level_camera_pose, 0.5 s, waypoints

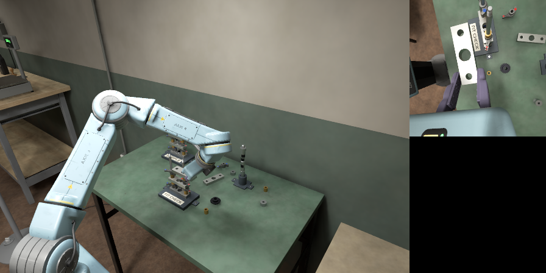R -65 574 807, -43 82 37, 65 -1 76, 30. Base. Camera 767, -2 47 88, 100 5 0
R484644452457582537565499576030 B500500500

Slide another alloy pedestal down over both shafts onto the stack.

R475636468456582537563499577001
